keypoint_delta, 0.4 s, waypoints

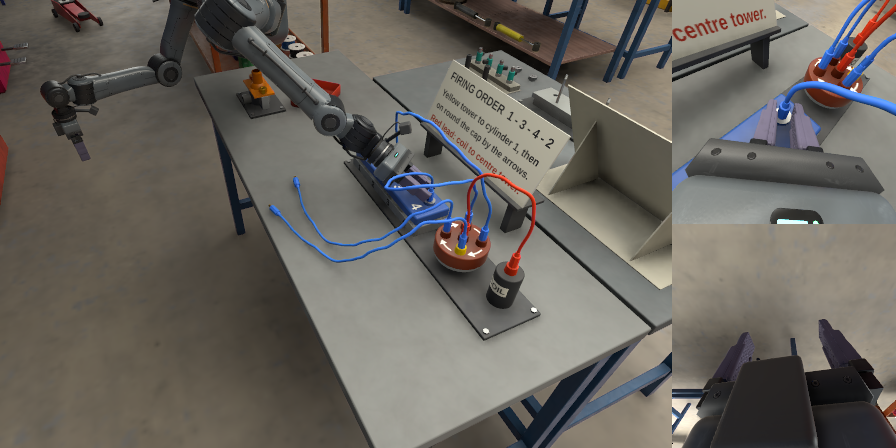R -886 880 1307, 0 100 0, -58 0 82, 94. L 207 660 808, 77 49 -40, -46 0 -89, 22. Base. Camera 1553, 0 69 73, 100 0 0

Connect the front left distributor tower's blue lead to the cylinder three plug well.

R500500500 L496496502500500500500500500 B500500500
